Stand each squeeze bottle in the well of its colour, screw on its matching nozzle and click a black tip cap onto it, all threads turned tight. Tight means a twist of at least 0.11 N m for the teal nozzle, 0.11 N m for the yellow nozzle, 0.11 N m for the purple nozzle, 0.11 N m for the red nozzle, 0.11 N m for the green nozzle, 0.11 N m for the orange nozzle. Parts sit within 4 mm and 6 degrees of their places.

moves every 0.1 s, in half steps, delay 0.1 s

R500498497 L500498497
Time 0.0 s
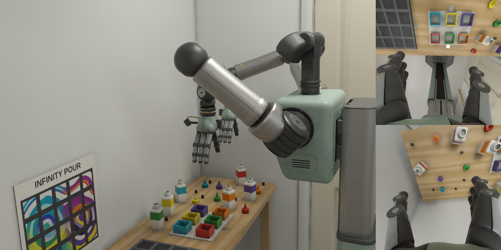C512 R551622754500600501452500412126t500425645i523574647m500574647r477574647e619524728 L519609634500600500549500587126t500576645i523426647m500426647r477426647e505518561

R502494496 L500494497
R502484496e494486500 L502486496e500488503
R502470496e494472500 L502472496e497472503
R500456497e493462501 L503458497e500462503
R502448496e496458498 L502448496e501456502
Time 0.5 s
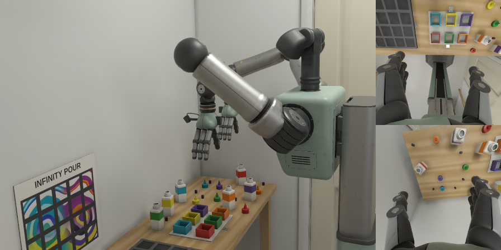C512 R551616754500600500452500412126t500425645i523574647m500574647r477574647e619519727 L519604634500600500549500587126t500576645i523426647m500426647r477426647e505512561

R503446497e495456497 L500448497e503456500
R502452499e493458498 L500454497e501460502
R500460497e493462501 L502460496e498462504
R502464496e493462501 L502464496e497464503
R500460497e493462501 L500462497e498462504
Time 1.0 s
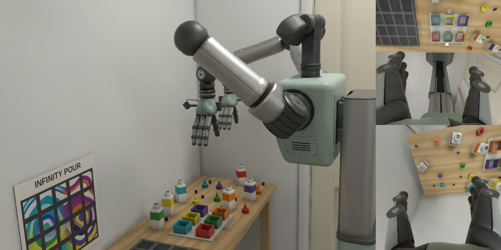C512 R551604754500600500452500412126t500425645i523574647m500574647r477574647e619507727 L519591634500600500549500587126t500576645i523426647m500426647r477426647e506501561

R500454497e494460500 L500456497e500460503
R502456496e494460500 L502458496e500460503
R502458496e494460500 L502458496e500460503
R502458496e493462501 L502460496e498462504
R502458496e493462501 L502460499e498462504
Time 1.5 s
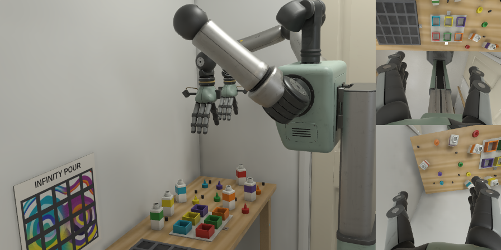C512 R551592754500600500452500412126t500425645i523574647m500574647r477574647e619496727 L519580634500600500549500587126t500576645i523426647m500426647r477426647e506490561

R500462497e493462501 L502464499e497462505
R500474497e493470504 L502474496e494470505
Re493486504 Le495486504
hold
hold
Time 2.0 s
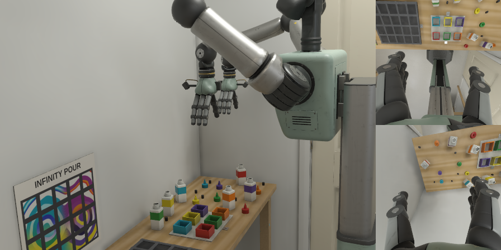C512 R551588754500600500452500412126t500425645i523574647m500574647r477574647e618490728 L519575634500600499549500587126t500576645i523426647m500426647r477426647e505484561

hold
hold
B501501501
B507507508
B517517520
B526526530
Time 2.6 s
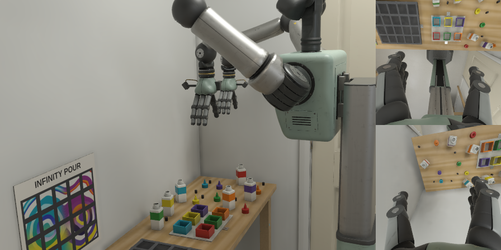C512 R547587752499600500454500411126t500425645i523574647m500574647r477574647e610490726 L518575632500600499547501588126t500576645i523426647m500426647r477426647e502484557

B530530534
B528528531
B518518520
hold
hold
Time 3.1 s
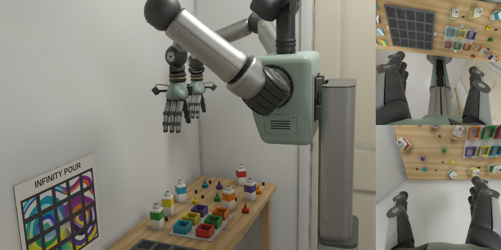C512 R509587737501600501463502407126t500425645i523574647m500574647r477574647e584489721 L492576614502600500538499593126t500576645i523426647m500426647r477426647e490483542

hold
hold
hold
R477500488
hold
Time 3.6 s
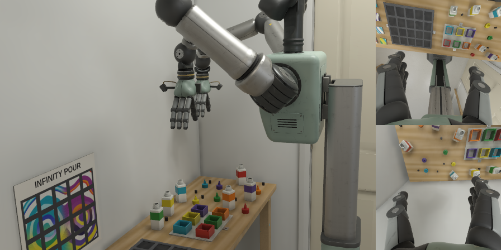C512 R516587740499600500462500407126t500425645i523574647m500574647r477574647e584490721 L498575617500600499539501592126t500576645i523426647m500426647r477426647e491484542

hold
hold
hold
R506498500 L506498500
R499498498
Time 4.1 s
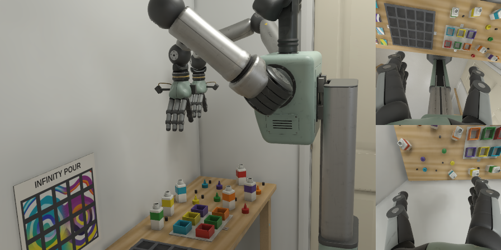C512 R515587739500600500463500407126t500425645i523574647m500574647r477574647e585490721 L498575616500600500538500592126t500576645i523426647m500426647r477426647e491483543

R498498501502502499500
R507494505503504500500
R518490511501504502500
R527490516500506503500
R531490521501508504500e520496501
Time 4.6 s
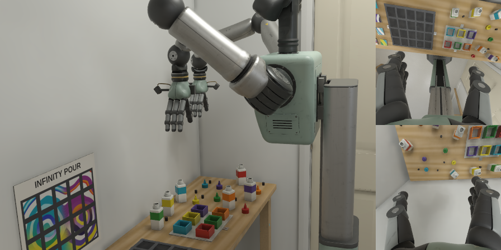C512 R516586741499600501460501408126t500425645i523574647m500574647r477574647e588490722 L496575616501600500538500592126t500576645i523426647m500426647r477426647e491484542

R534490524503508503500
R535488525501510502500
R539490524501512502500
R542490524501512504500e539500503
R547492523500512506500e541500501
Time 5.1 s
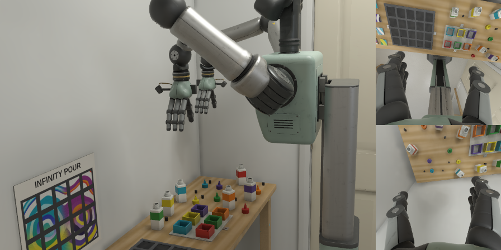C512 R526584749497600502451500413126t500425645i523574647m500574647r477574647e599489723 L496575616500600500538500592126t500576645i523426647m500426647r477426647e491484542

R552496524498512504500e544506505
R557500522498514504500e545512506
R554504519498514504500e546514505
R551510514497514505500e549520505
R552514508494514505500e551524506
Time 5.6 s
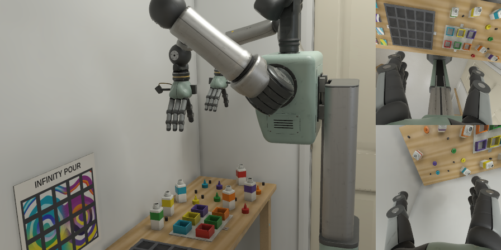C512 R540585756492600501441496419126t500425645i523574647m500574647r477574647e614493724 L497575616500600500538500592126t500576645i523426647m500426647r477426647e491484542

R552520502492512507500e552530508
R547526496492512507500
R543534489490512506500
R535536483490508506500
R527542476487506506500e538548510
